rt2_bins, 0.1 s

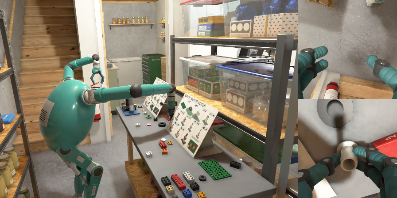R 533 -551 55, 0 1 -100, 69 73 1, 15, tips 0 -17 145, 12 16 146, -12 16 147. L 387 288 244, -1 0 -100, -98 20 1, 60, tips 0 39 145, 12 -38 147, -12 -38 147. Base. Camera -652 -1703 683, 62 74 -27, 76 -65 -3

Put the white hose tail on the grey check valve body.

0 126 141 137 128 128 128 254 128 128 128 128 128 128 128 128 128 128 128 128 128 128 128 133 128 128 128 128 128 128 128 128 128 128 128 128
